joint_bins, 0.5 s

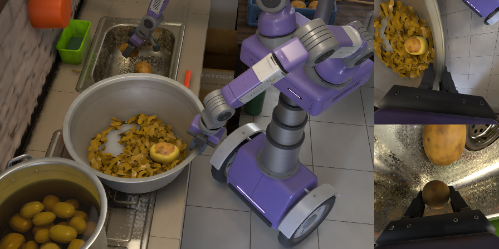R joints 55 60 -9 83 7 -11 -2, 336 -650 762, 27 -42 -86, 89 44 7, 58. L joints -5 52 1 84 -14 39 41, 561 65 976, 11 -23 -97, -42 87 -26, 19. Torso joints 310. Camera 1202 763 2184, -42 -50 -76, -78 63 2

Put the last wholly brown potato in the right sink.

136 156 132 95 125 132 128 92 128 128 128 128 128 128 128 0 128
